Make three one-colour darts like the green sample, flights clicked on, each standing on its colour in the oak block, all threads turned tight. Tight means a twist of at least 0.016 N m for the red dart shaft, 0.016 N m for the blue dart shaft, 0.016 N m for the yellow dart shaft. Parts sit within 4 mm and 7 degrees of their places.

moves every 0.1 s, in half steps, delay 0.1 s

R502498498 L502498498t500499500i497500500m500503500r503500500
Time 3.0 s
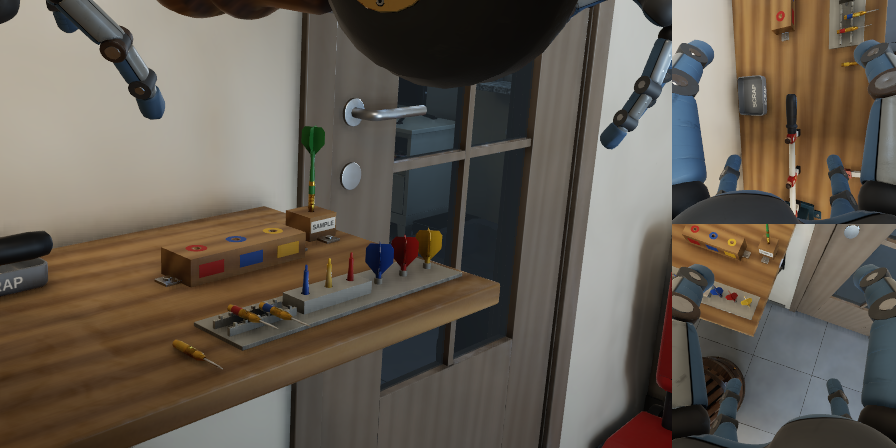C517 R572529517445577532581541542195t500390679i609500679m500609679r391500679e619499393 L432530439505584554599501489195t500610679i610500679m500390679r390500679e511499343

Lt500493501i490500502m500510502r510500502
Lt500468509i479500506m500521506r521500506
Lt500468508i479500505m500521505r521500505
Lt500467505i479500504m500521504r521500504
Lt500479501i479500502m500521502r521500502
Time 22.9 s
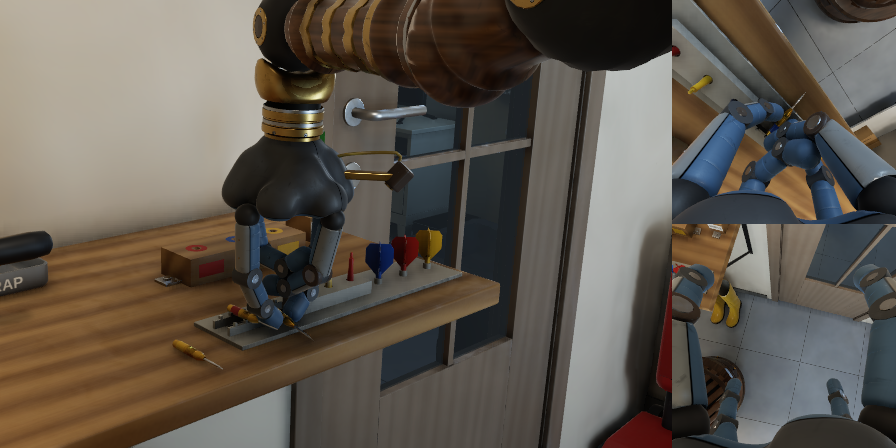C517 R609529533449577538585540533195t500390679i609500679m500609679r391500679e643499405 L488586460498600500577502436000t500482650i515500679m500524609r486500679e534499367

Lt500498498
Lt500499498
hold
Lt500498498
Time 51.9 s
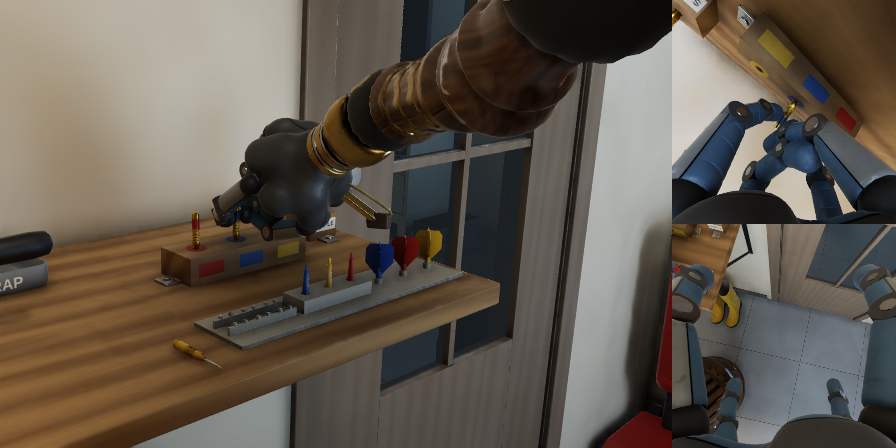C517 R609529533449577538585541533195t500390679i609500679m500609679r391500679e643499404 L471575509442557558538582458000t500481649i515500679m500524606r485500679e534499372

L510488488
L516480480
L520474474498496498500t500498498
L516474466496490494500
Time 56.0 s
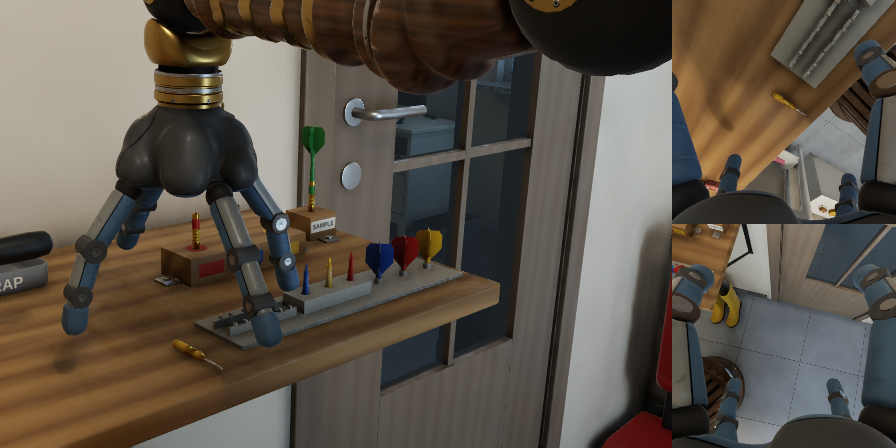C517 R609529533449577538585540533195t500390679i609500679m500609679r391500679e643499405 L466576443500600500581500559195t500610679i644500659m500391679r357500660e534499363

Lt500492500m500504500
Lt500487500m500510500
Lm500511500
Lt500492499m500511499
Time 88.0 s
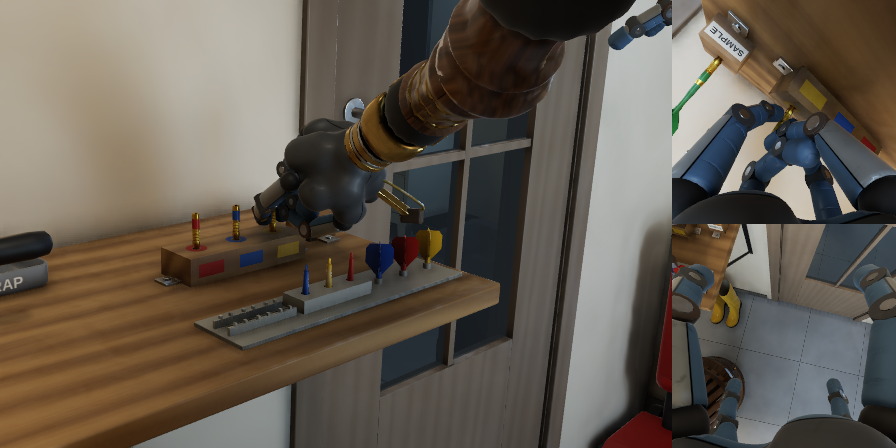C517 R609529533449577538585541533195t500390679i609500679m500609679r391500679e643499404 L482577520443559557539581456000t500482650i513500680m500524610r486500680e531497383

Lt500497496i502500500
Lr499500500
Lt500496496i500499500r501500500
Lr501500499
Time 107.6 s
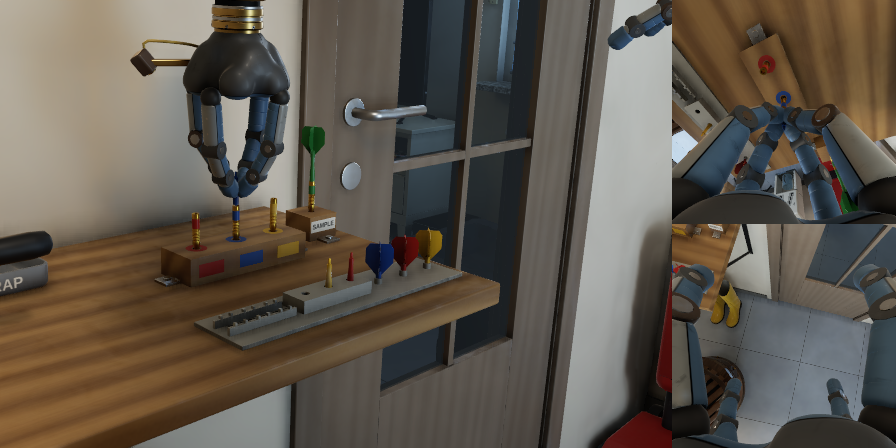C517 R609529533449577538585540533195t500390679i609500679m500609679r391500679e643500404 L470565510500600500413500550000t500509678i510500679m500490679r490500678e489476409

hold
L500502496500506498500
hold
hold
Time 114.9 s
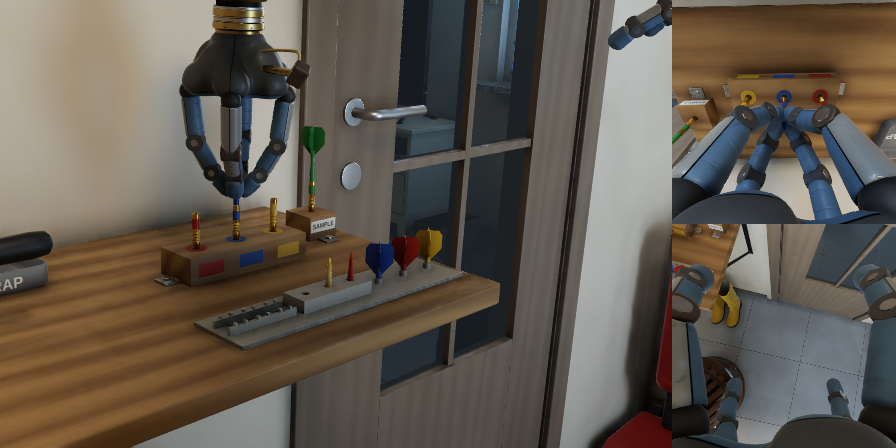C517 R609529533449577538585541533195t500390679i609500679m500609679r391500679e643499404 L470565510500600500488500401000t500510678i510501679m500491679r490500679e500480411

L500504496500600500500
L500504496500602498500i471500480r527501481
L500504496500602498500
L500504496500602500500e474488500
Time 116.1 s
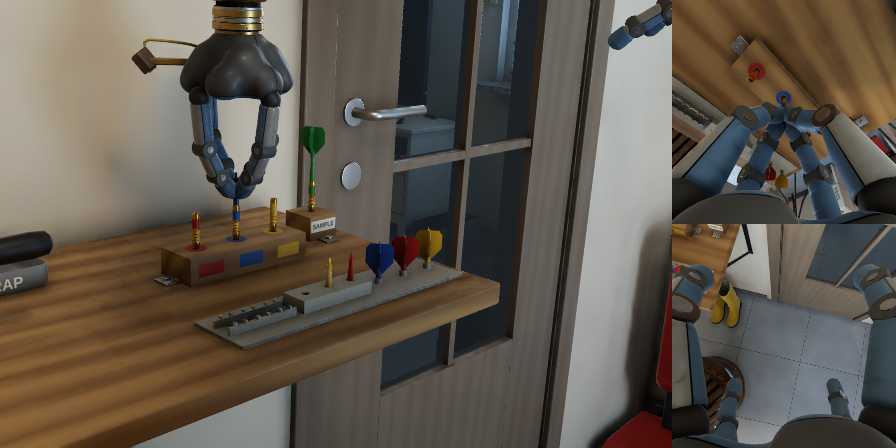C517 R609529533449577538585540533195t500390679i609500679m500609679r391500679e643499404 L470565510500600500430500572000t500510678i510501679m500491679r490500679e487475409

hold
hold
L502500496t500484489i476499484m501524484r522500485
L502498496t500494497i491500495m500510495r509500495
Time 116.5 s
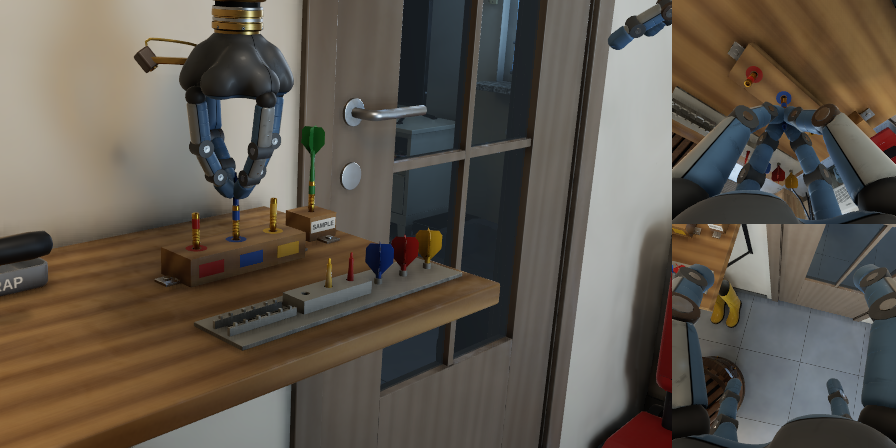C517 R609529533449577538585540533195t500390679i609500679m500609679r391500679e643499404 L470565510500600500434500575000t500510678i510501679m500491679r490500679e487475409

Lt500501500i501500500m500499500r499500500
L500498498t500501500r499500500
L502498498t500501499i501500499m500499499r499500499
L502498498502494500500t500502499i502500499m500498499r498500499
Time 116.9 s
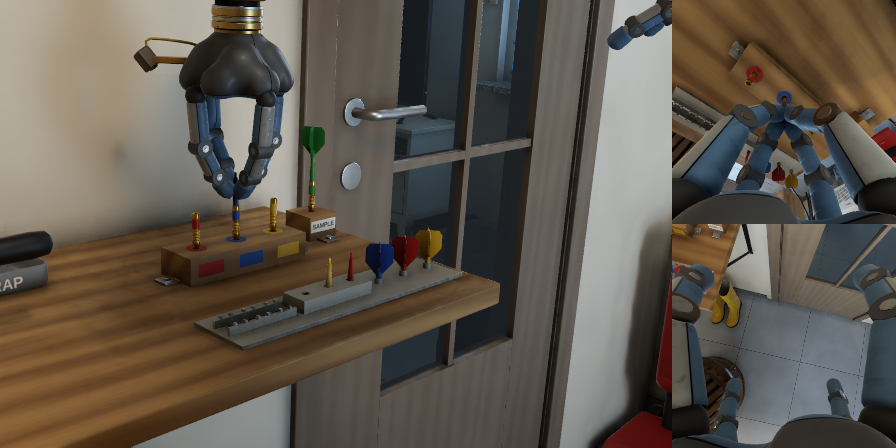C517 R609529533449577538585540533195t500390679i609500679m500609679r391500679e643499404 L470565510500600500434500575004t500512679i512501679m500489680r488500679e487475409

L502498498502456500500t500505499i505500499m500494499r495500499
L500498498500418500500t500506500i506499500m500493499r494500500
L502498498500400500500t500503500i504499500m500495500r496500500
L502498496500398500500t500500501r498500501
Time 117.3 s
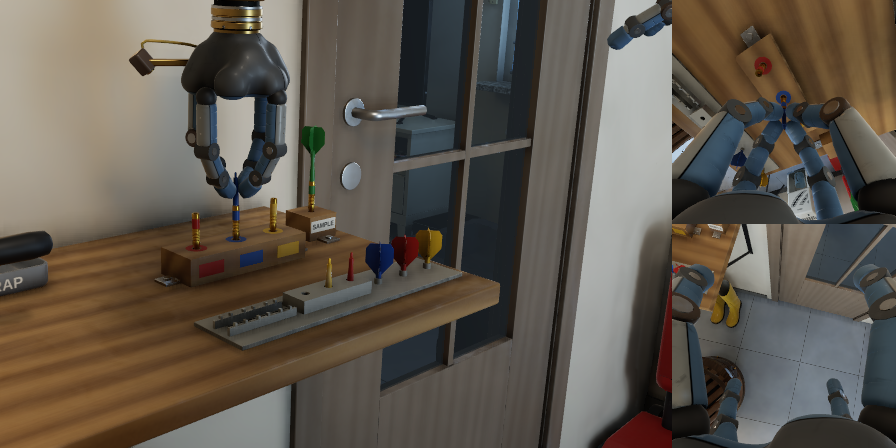C517 R609529533449577538585540533195t500390679i609500679m500609679r391500679e643499404 L470565510500600500409500541014t500518678i517500678m500484678r483500678e489476408

L502498498500398500500
L502498498498398500500
L502500498498398500500
L500498498500400502500e512500510
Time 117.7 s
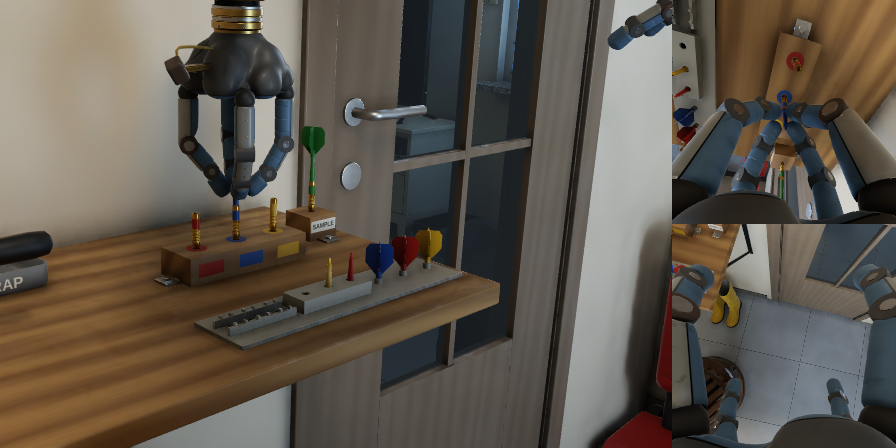C517 R609529533449577538585540533195t500390679i609500679m500609679r391500679e643499404 L470565510501600500406501465015t500517679i517500678m500482679r482500679e494478409

L500498498500402502500
L502498498500402500500
L502498496500402500500
L502498496500402500500
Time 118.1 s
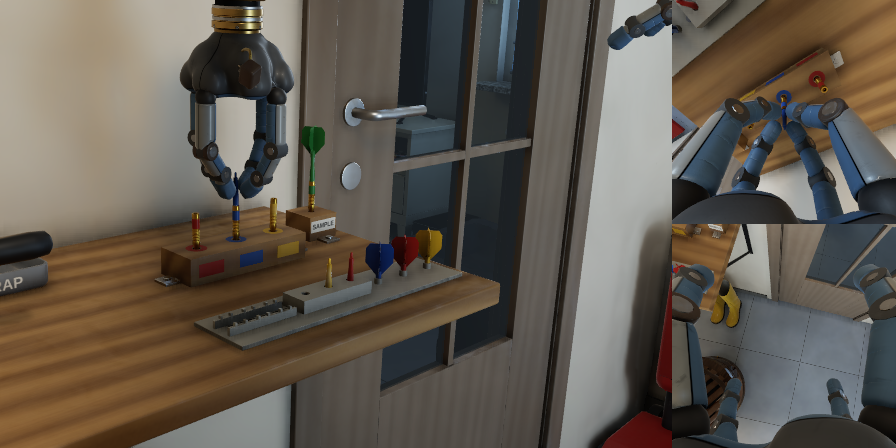C517 R609529533449577538585540533195t500390679i609500679m500609679r391500679e643499404 L470565510500600500456500410015t500517679i517500678m500482679r482500679e498479410

L500498498500402500500
L500498500500404500500
L500498498500404500500
L502500496500402502500
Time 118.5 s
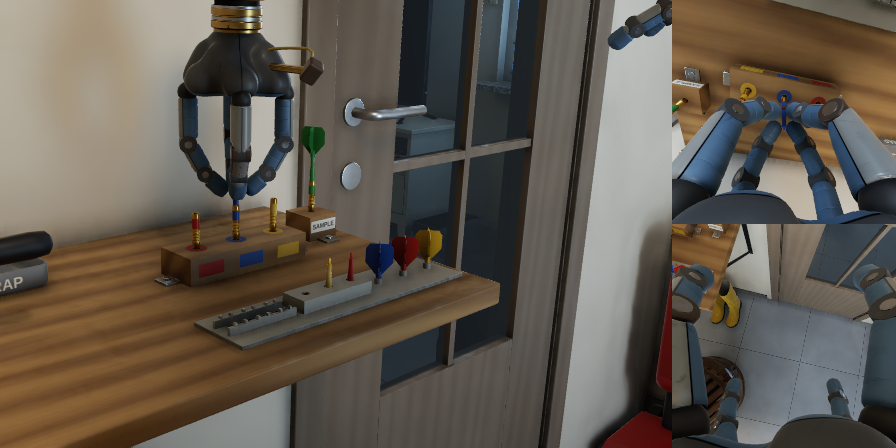C517 R609529533449577538585540533195t500390679i609500679m500609679r391500679e643499404 L470565510500600500529500404015t500517679i517500678m500482679r482500679e502480411

L502500498500402500500
L500498498500402500500
L500496498500402500500
L502498498500402500500
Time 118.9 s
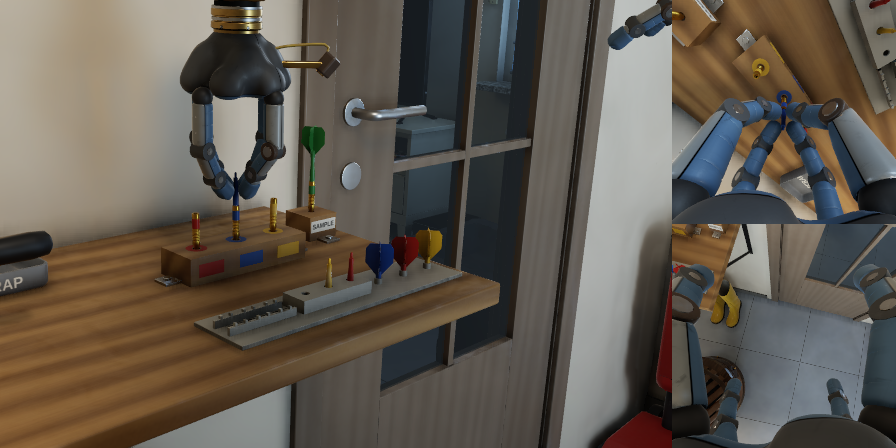C517 R609529533449577538585540533195t500390679i609500679m500609679r391500679e643499404 L470565510500600500586500450015t500517679i517500678m500482679r482500679e505481412

L502498498500402500500e506496510
L500498498500402502500
L500498498500404502500
L502498498500404500500
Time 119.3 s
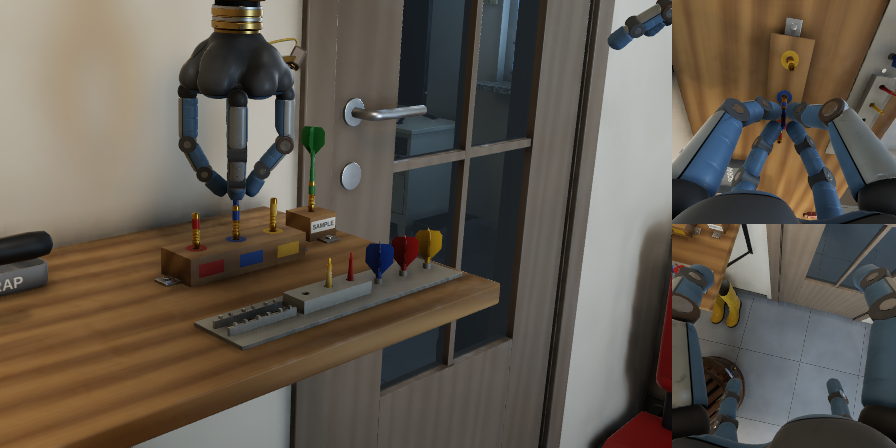C517 R609529533449577538585540533195t500390679i609500679m500609679r391500679e643499404 L470565510500600500595500531015t500517679i517500678m500482679r482500679e509481414

L502498496500402500500
L500498496500402500500
L500498498500402500500
L500498498500404502500
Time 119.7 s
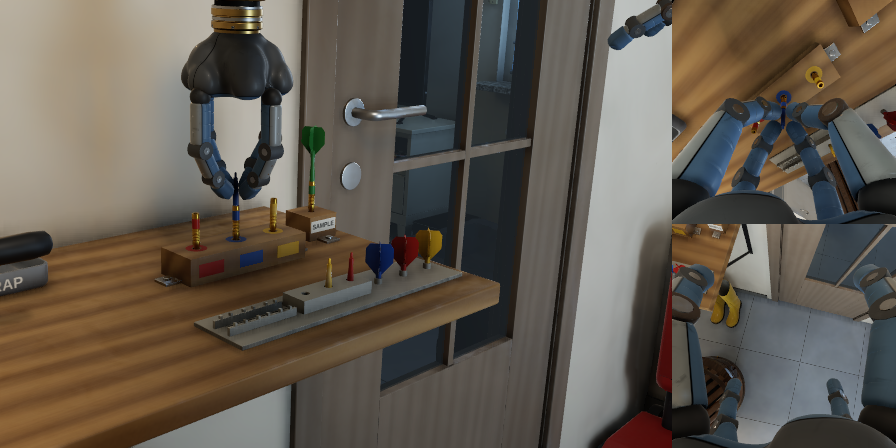C517 R609529533449577538585540533195t500390679i609500679m500609679r391500679e643499404 L470565510501600500557500583015t500517679i517500678m500482679r482500679e511481415

L502498498500432502500
L502498498500472500500
hold
hold
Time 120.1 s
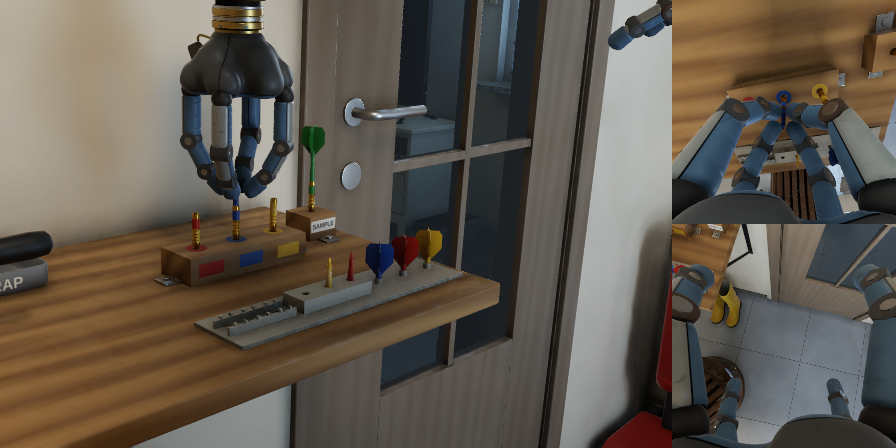C517 R609529533449577538585540533195t500390679i609500679m500609679r391500679e643499404 L470565510500600500519500598015t500517679i517500678m500482679r482500679e514481416

Lt500496500i497500500m500503500r504500500
Lt500495500i496500500m500504500r505500500
Lt500495500m500505500r506500500
Lt500495500i496500500m500505500r506500500
Lt500494500i496500501m500505500r506500500
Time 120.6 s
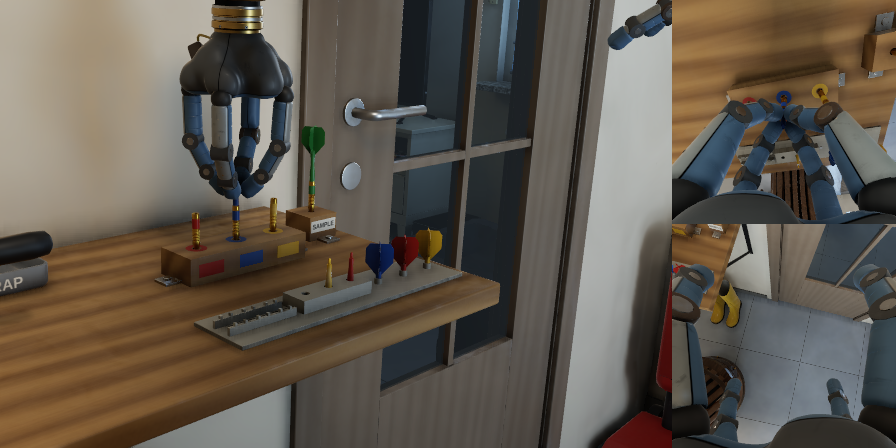C517 R609529533449577538585540533195t500390679i609500679m500609679r391500679e643499404 L470565510500600500520500598007t500512679i514500679m500486679r486500679e514481416

Lt500494499i495500500m500506500r507500499
Lt500498498i494500499m500501499
Lt500493496i491500495m500510494r510500494
Lt500485491i481500487m500521486r520500486
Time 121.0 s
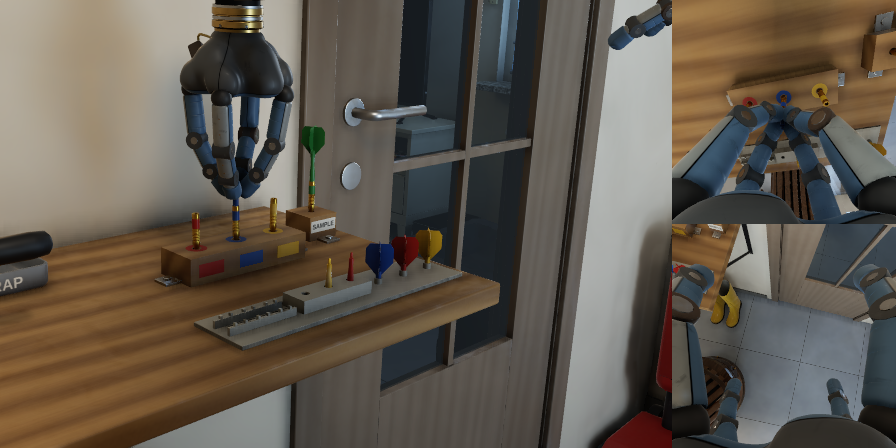C517 R609529533449577538585541533195t500390679i609500679m500609679r391500679e643499404 L470565510500600500520500598003t500510680i512500680m500487681r490500681e514481416

Lt500483490i478500485m500523485r523500484
L500500498r522500486
L500502496t500485491
L500506496500512500500r522500486
L500506496500550500500t500483489i476500483m500526483r525500483
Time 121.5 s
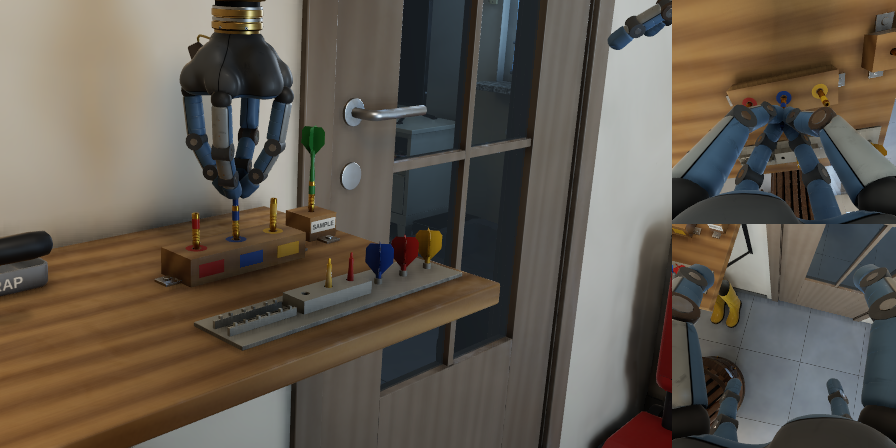C517 R609529533449577538585540533195t500390679i609500679m500609679r391500679e643499404 L470565510500600500520500598000t500508679i511500679m500489679r491499679e514481416

L500506496500584500500t500480487i473500480m500529480r528500480
L500506496500598500500i472500480m500530479r529500479
L500504498500600500500t500480487
L500504496500600500500e476498496
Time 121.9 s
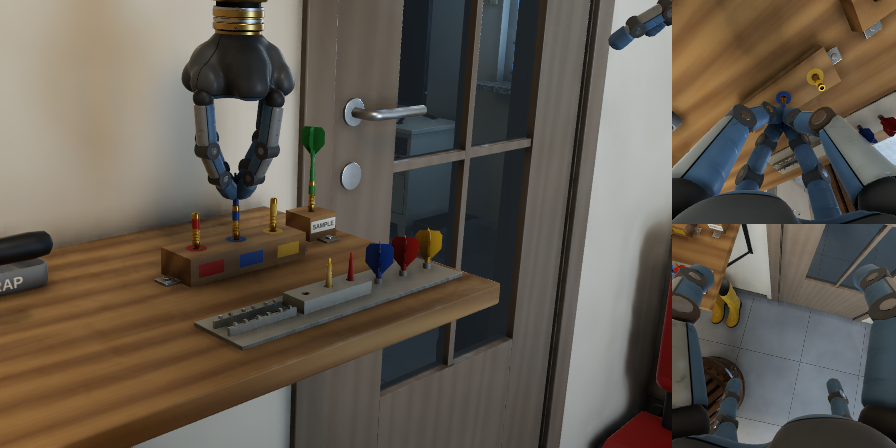C517 R609529533449577538585541533195t500390679i609500679m500609679r391500679e643499404 L470565510500600500574500568000t500508679i511500678m500489679r491499679e511481415

L500504496500600500500
L498504496500600498500
L498504498500600498500
L498504496500600500500
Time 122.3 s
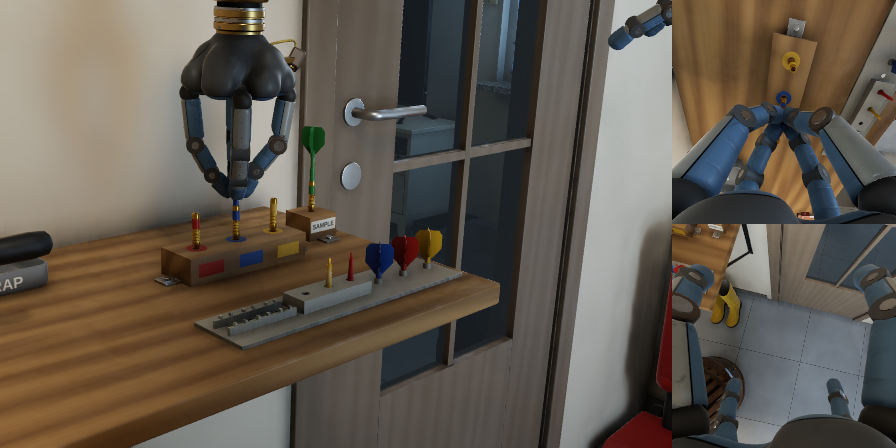C517 R609529533449577538585541533195t500390679i609500679m500609679r391500679e643499404 L470565510500600500600500508000t500508679i511500678m500489679r491499679e508481414

L500504498500600500500
L500504498500602500500
L500504498500602498500
L500504498500600498500
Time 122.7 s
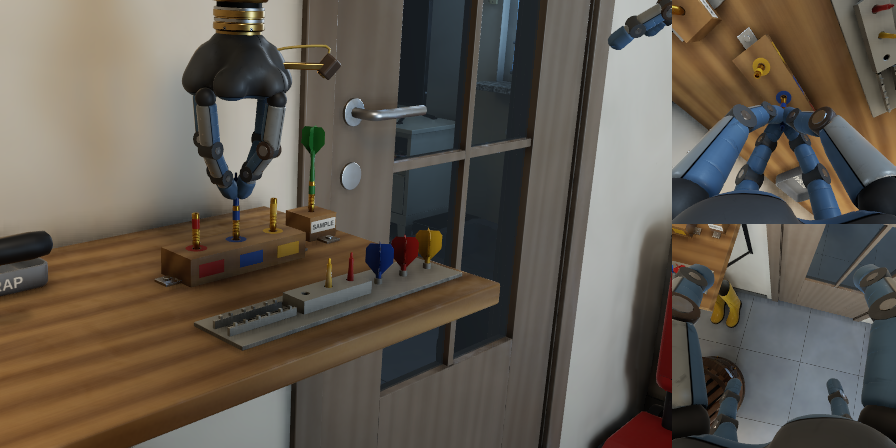C517 R609529533449577538585541533195t500390679i609500679m500609679r391500679e643499404 L470565510499600500578500437000t500508679i510500678m500489679r491500679e505481412

L500504498500600500500
L502504498500600500500
L502504498500600500500
L502504498500600500500
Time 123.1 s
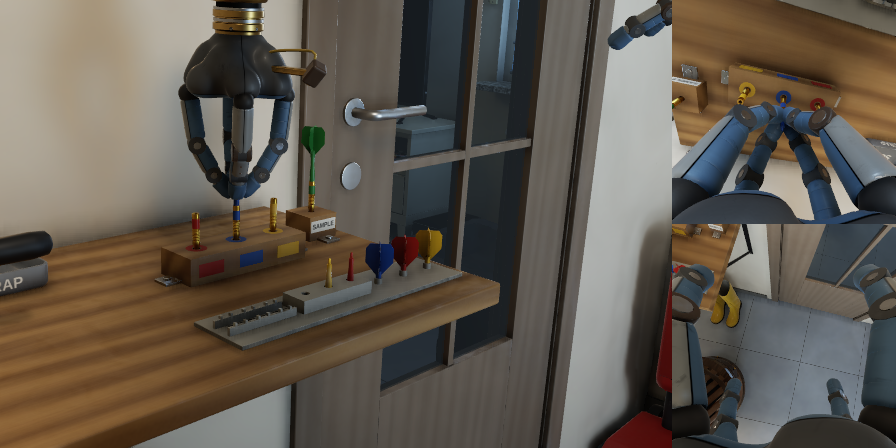C517 R609529533449577538585540533195t500390679i609500679m500609679r391500679e643499404 L470565510500600500514500401000t500508679i510500678m500489679r491500679e501480412

L502504496500600498500e474490500
L502504496500600498500
L500504496500600500500i472500480m501530479r528499480
L502504496500602500500
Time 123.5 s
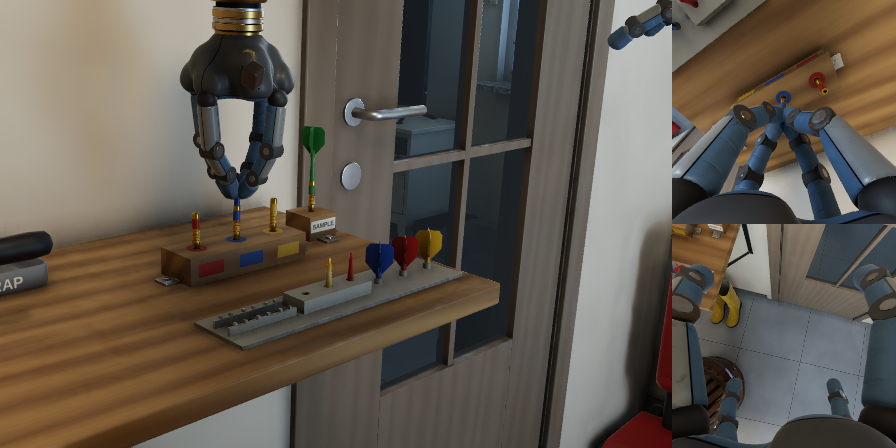C517 R609529533449577538585540533195t500390679i609500679m500609679r391500679e643499404 L470565510500600500442500418000t500508679i511500678m500489679r491500679e497479410

L502504496500602500500
L502504496500600500500
L502504496500600498500
L502508496500602498500
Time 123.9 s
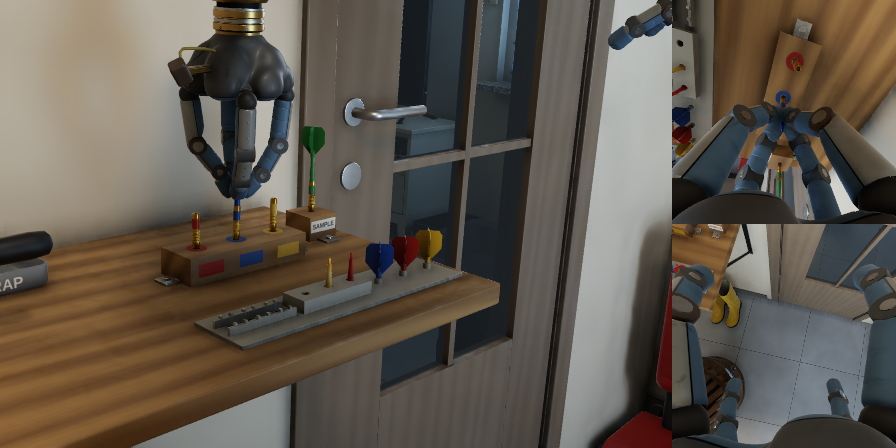C517 R609529533449577538585541533195t500390679i609500679m500609679r391500679e643499404 L470565510499600500402499481000t500508679i511500678m500489679r491499679e493478409

L500510496500602500500
L502512496500602500500
L502512494500594500500m503531478
L502512494500558500500
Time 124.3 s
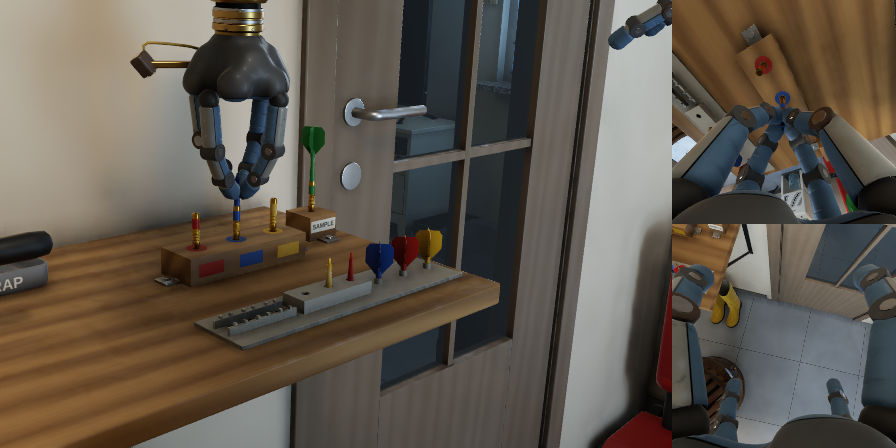C517 R609529533449577538585541533195t500390679i609500679m500609679r391500679e643499404 L470566511500600500416500554000t500508679i510498678m498489679r491501679e489476409

L500512494500522500500i472503480m506531478r528495480
hold
hold
L502504494t500485491i479504486m504524484r522496486
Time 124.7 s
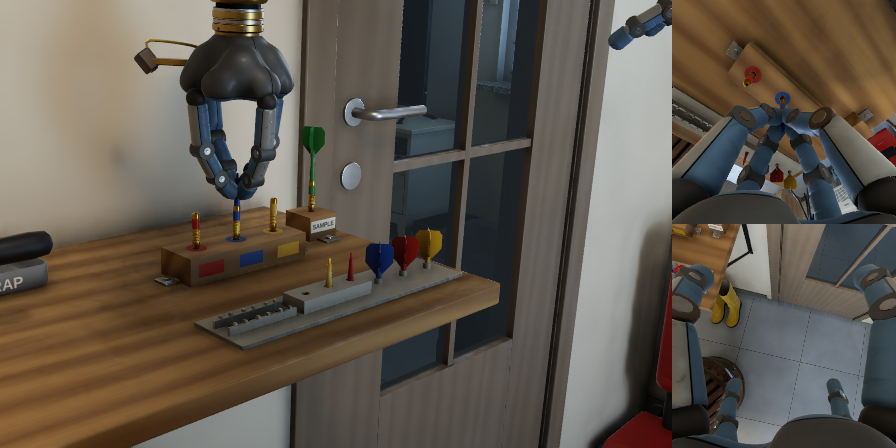C517 R609529533449577538585541533195t500390679i609500679m500609679r391500679e643499404 L470566510500600501433499574000t500508679i510497678m497489679r491502679e487475409

L502500494t500495497i492501496m502509495r508498496
L500498496t500501500i501500500m500499500r499500500
Lt500501500m500499500
Lt500501499i502500499m500499499r499500499
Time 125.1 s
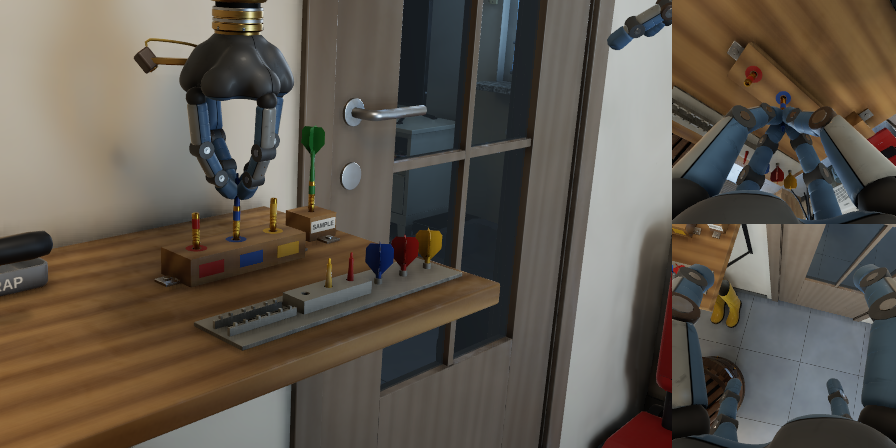C517 R609529533449577538585540533195t500390679i609500679m500609679r391500679e643500404 L470565510500600501433500574002t500509679i511498679m497488679r490502680e487475408

Lt500502499i502500499m500498499r498500499
L502498498t500506499i505500499m501495499r494499499
Lt500512500i510501501m502489500r488498500
Lt500510500i508502501m503493500r491498500
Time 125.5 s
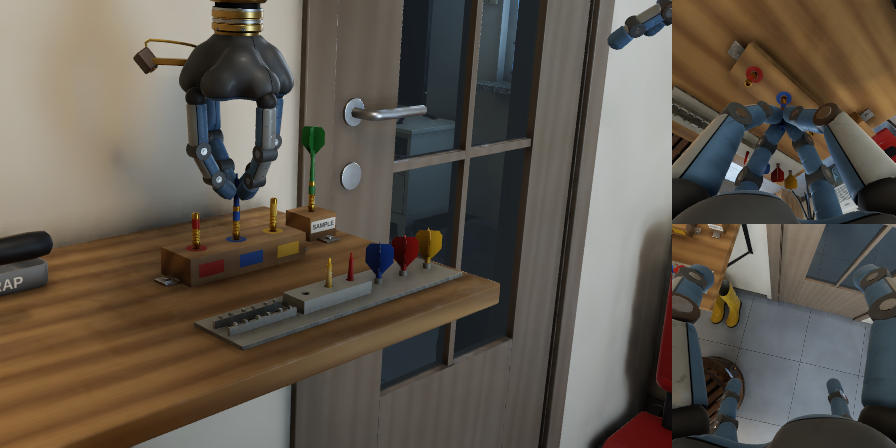C517 R609529533449577538585540533195t500390679i609500679m500609679r391500679e643499404 L470565510500600500433500574010t500514678i515498677m497484678r486501678e487475408

Lt500505500i504502501m502497501
Lt500502500i503501500m501498500r497500500
Li502501500m501499500
hold
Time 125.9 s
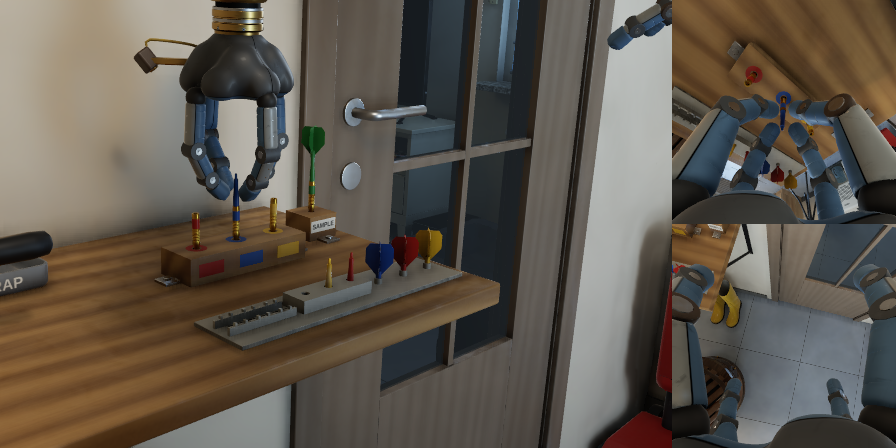C517 R609529533449577538585540533195t500390679i609500679m500609679r391500679e643499404 L470565510500600500433500574024t500522678i522499678m499478678r478500679e487475408

hold
L502488498t500498500i498500500m500502500r502500500
L502478496500498500500i497500499m500503499r504500499
L504466496500494500500t500492496i488500494m500512494r512500494e488494500
L508458492500488500500t500499500i499500500m500501500r501500500
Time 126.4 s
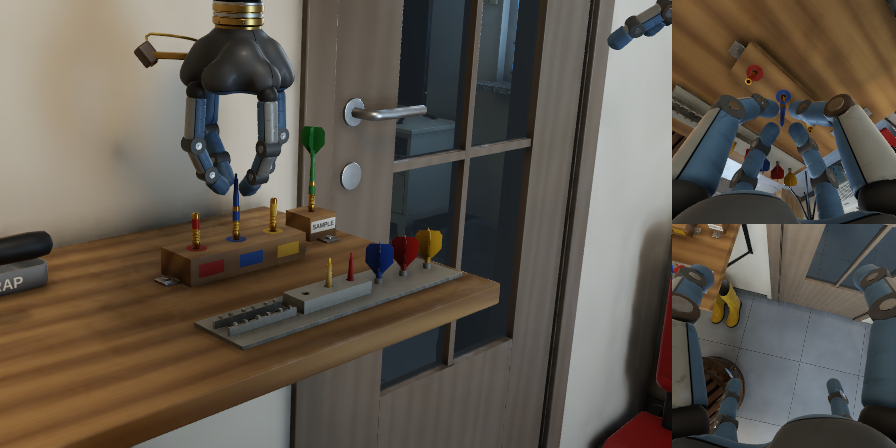C517 R609529533449577538585540533195t500390679i609500679m500609679r391500679e643499404 L470563510500600501433499574022t500521678i521500678m500479678r479500678e487476408

L516462486500470500500t500494497i491500496m500509496r509500496
L530472478498448498500t500503502i505500503m500495503r496500503
L542486471498430498500t500498499i497500499m500503499r503500498
L550496469498416500500t500492496i489500494m500511494r512500493
